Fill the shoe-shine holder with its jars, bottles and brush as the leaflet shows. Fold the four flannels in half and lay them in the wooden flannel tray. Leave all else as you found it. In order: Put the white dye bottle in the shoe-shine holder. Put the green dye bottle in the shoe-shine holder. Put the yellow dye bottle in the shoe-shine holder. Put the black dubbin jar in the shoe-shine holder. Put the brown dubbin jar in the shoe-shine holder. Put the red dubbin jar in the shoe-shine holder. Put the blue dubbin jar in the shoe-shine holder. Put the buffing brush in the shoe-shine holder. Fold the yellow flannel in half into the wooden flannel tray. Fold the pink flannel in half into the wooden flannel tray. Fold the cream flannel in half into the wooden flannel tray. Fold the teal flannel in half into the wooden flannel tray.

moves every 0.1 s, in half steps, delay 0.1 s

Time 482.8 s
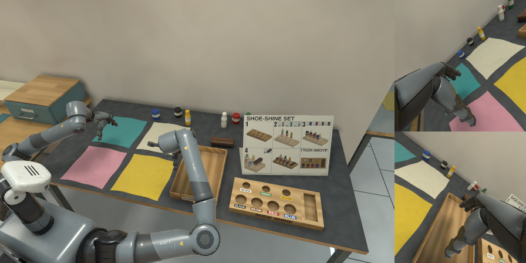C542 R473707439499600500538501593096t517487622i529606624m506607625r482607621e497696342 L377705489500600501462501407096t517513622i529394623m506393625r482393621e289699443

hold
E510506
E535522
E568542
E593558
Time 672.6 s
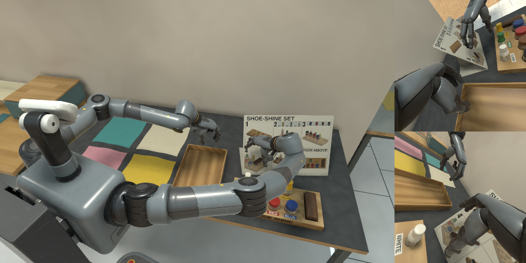C542 R558709442491598515448482584096t517487622i529606623m506607625r483593622e527650348 L506704466500600500407500464050t517486624i527420625m506420625r487459566e392650461

Rr503459446
Rr501484463
Rr500497485
Rr500500494
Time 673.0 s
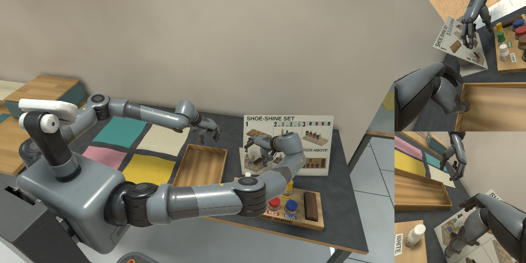C542 R558709442491598515448482584096t517487622i529606623m506607625r487540571e527650348 L506704466500600500407500464050t517486624i527420625m506420625r487459566e392650461

R496498499t500501500 L496500501
R477496494500496500500t500505502i500497501m500497501 L484500502500504500500
R455494487498492498500t500503501i500498501m500497500 L468500505500506500500
R434490480497490496500t500507502 L455498507500508500500
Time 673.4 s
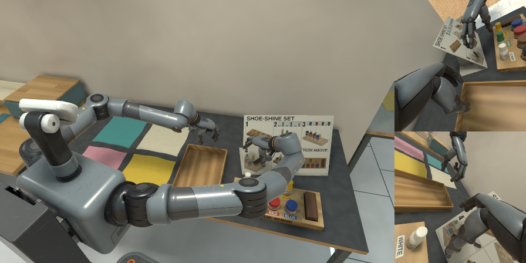C542 R555709442490598515447483583096t517489622i529605624m506606625r487540567e527649347 L504705467500600500406500465050t517486624i527420625m506420625r487459566e390650462

R420486478497488496500t500515503i500494502m500494500r500500498 L445500509500512500500
R413488477498486498500t500503501i500496501m500497500r500501500 L443500509500512500500
R414492479496486499500t500502499i500496500m500495500r500500501 L445502511500512500500
R416494481496486499500i500498499m500496499r500500501 L447504510500512500500
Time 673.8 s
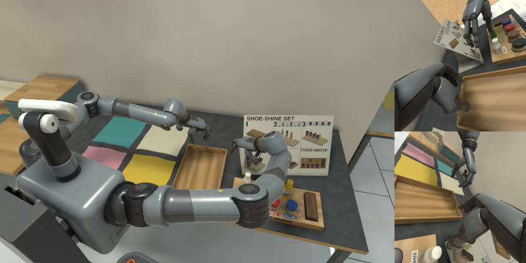C542 R537707437492599512439486578085t517498625i528598626m506601625r487540566e526644338 L492705469500600500404500473050t517486624i527420625m506420625r487459566e379650466

R416496481496486499500i500497499m500496500 L447504508498512500500e445490511
R416496483498488498500t500504499i500498498m500495500e493484479 L449504508498512500500e451490508
R417496485498488498500t500500501i500504498 L451502508500512500500
R415498485498486498500t500515502i500497500m500488500r500500498 L453502507500512500500
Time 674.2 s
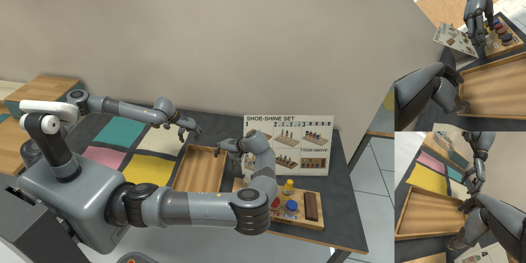C542 R519706433493599509432489572079t517499624i528593626m506595625r487540567e524640332 L481705471501600500402501482050t517486624i527420625m506420625r487459566e368650469

R412502483496486499500t500503500i500499500m500496500r500500501 L453506507500512502500
R415502485498486498500t500503499m500497500r500500501 L455506507500512502500
R415504487498486498500t500499498m500499500r500500501 L457506507500512500500
R413504487498488498500t500498499i500498499 L456508505498512500500
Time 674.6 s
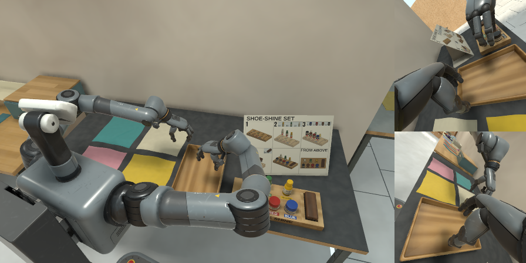C542 R501706429494600506424492565070t517504625i528592625m506589625r487540567e523638329 L471707472500600501400500491050t517486624i527420625m506420625r487459566e358649469

R413504487497488496500t500501499m500497500 L458508505498512500500
R411506488497486496500t500503500i500497500 L459510506500512500500
R411508490498486498500t500504500i500495500m500497500 L459510506500512500500
R411510490498488498500t500504500i499495500 L458512505500512500500
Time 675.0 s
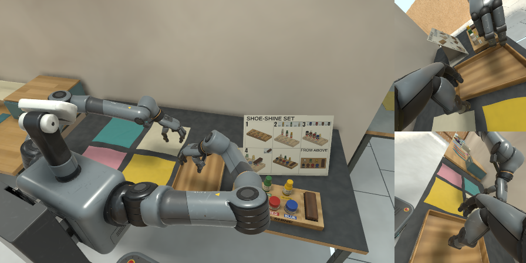C542 R482707427496600503418495557066t517506624i527590625m506587625r487540567e524638331 L462709473500600500400500500050t517486624i527420625m506420625r487459566e349650469

R414510491498488498500t500504500m500496500 L460512504500514500500
R414510493497486496500t500504500i500496500 L460514504500512502500
R415510497497486496500t500507500i500496500m500496499r500500499e507502558 L460514504498512502500e473494494
R415512499498488498500t500501500i500498500m500498500r500500499 L460516506498512500500
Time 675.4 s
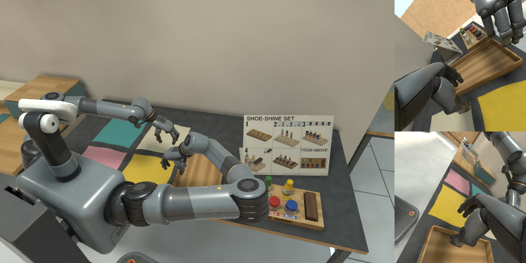C542 R463710425499600501413498549057t517510624i527584625m506583625r487540567e526640339 L453711474500600501400500509050t517486624i527420625m506420625r487459566e342650468

R417514501498488498500t500504500i500498500m500497500 L460516506500512500500
R417516503500488498500t500510499i500494500m500494500r500500498 L460518504500512500500
R420518504500488498500t500501500i500497500m500499500r500500501 L460518504500510500500
R420522506500490500500t500504500i500497500m500498500r500500501 L460522506500508500500
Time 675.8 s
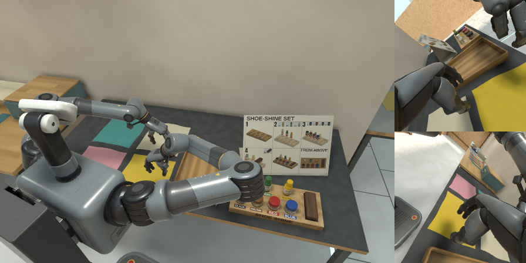C542 R445713425500600500409500541045t517518623i527580625m506578624r487540565e526641355 L444715475500600500402500518050t517486624i527420625m506420625r487459566e335650466

R420528508500492502500t500495500i500501500m500503500 L462524506500508500500
R422534508500492502500m500502500 L462528506498508500500
R424536508502490500500 L462530506500508500500
R429536509502490500500 L464530504500508500500
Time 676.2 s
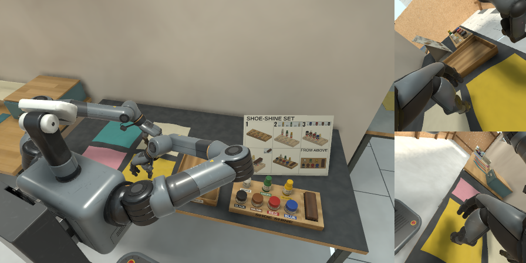C542 R428720427500600499406500534049t517515623i526579625m506580624r487540567e522644373 L436721477500600500403500524050t517486624i527420625m506420625r487459566e329652464

R439534510500492500500e462514571 L470528503500506500500
R455526507e468510552 L478520503500504502500
R468518505502496502500e477504534 L484514500500504502500
R484510502e488506516 L492506499
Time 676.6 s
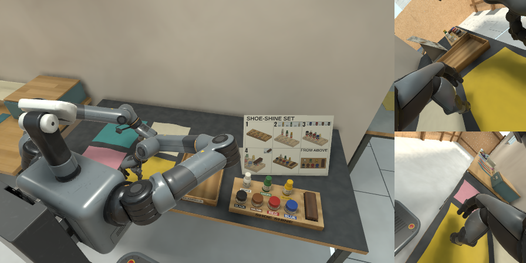C542 R416726428500600499405501530050t517514623i527580625m506580624r487540567e514647389 L430726478500600500404500528050t517486624i527420625m506420625r487459566e326654462

hold
R500500500500500500500
hold
hold
hold
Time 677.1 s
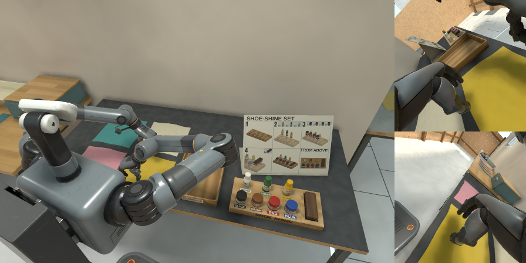C542 R414727429500600500404500529050t517514623i527580625m506580624r487540567e513648391 L429727477500600500404500529050t517486624i527420625m506420625r487459566e325654462

R502504500 L500506500
R502518500e500518500 L500520500e504514499
R500536500e500534500 L500536500e502530502
R500548500e498544500 L500548500e502544502
R500550500e500548500 L500550502e500548500
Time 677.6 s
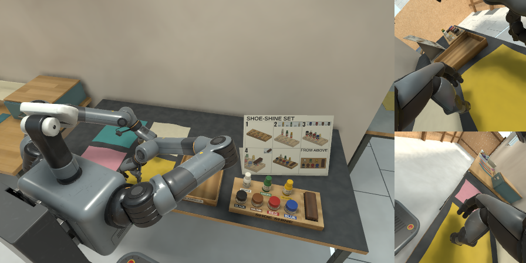C542 R414731429500600500404500529050t517514623i527580625m506580624r487540567e513652391 L429731477500600500404500529050t517486624i527420625m506420625r487459566e326657462

R500548500e500548500 L500546500e500548500
R500536498e502542498 L500536498e498542500
R500520498e502526498 L500520498e498526498
R500506500
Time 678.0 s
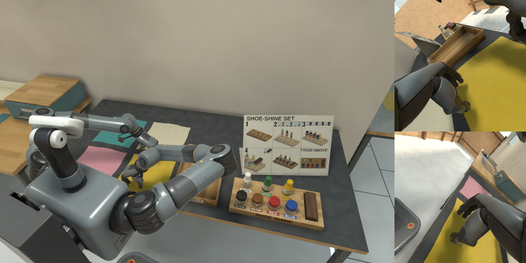C542 R414741429500600500404500529050t517514623i527580625m506580624r487540567e513662391 L429741477500600500404500529050t517486624i527420625m506420625r487459566e325667462

hold
hold
hold
hold
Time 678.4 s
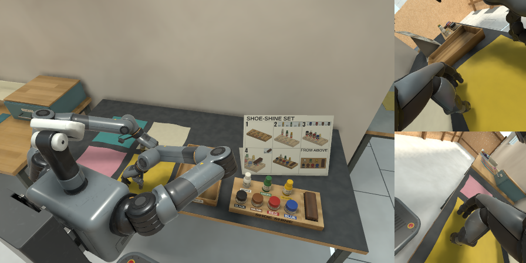C542 R414742429500600500404500529050t517514623i527580625m506580624r487540567e513663391 L429742477500600500404500529050t517486624i527420625m506420625r487459566e325668462

R500504500 L503504504
R500508500 L503508506
R500510500 L501510506
R500512500 L501512506
R500514500 L503514504
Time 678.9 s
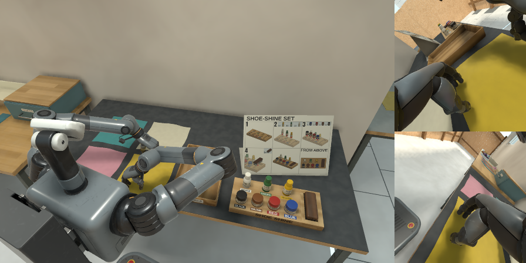C542 R414743429500600500404500529050t517514623i527580625m506580624r487540567e513663391 L429743479500600500404500529050t517486624i527420625m506420625r487459566e326669462

R500516500 L502514502
R500514500 L500514502
R500512500 L500514500
R500510500 L500510500
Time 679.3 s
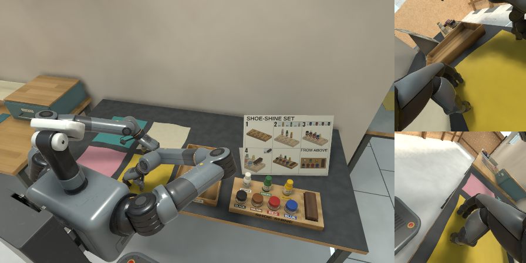C542 R414746429500600500404500529050t517514623i527580625m506580624r487540567e512665392 L430746479500600500404500529050t517486624i527420625m506420625r487459566e327671463

R500508500 L500506500
hold
hold
hold
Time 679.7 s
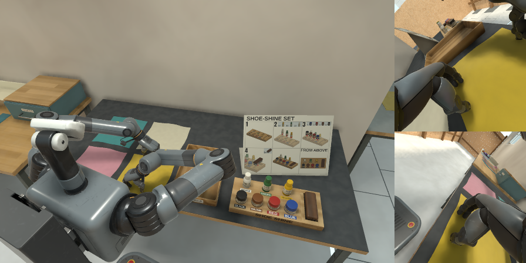C542 R414748429500600500404500529050t517514623i527580625m506580624r487540567e512666392 L430748479500600500404500529050t517486624i527420625m506420625r487459566e327671463

R500502500 L500504500
R500506500 L500506500
hold
hold
R500504500500500502500i500501500 L498506500498500498500m500499500
